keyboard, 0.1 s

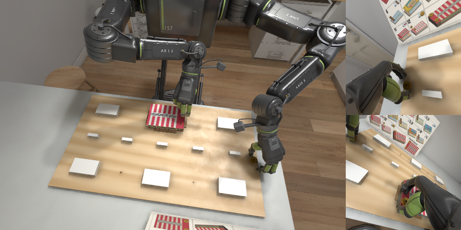R 69 575 402, 2 100 0, -28 1 -96, 36, tips 15 21 125, 24 72 125, 6 72 125, -10 40 66, -21 39 59. L 310 608 197, -1 100 0, -38 0 92, 40, tips 15 -19 124, 24 -74 125, 6 -74 125, -10 -40 66, -22 -39 60. Base. Camera 636, 1 84 54, 100 -2 0

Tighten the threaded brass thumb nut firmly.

R> a5 f1 w1 q2
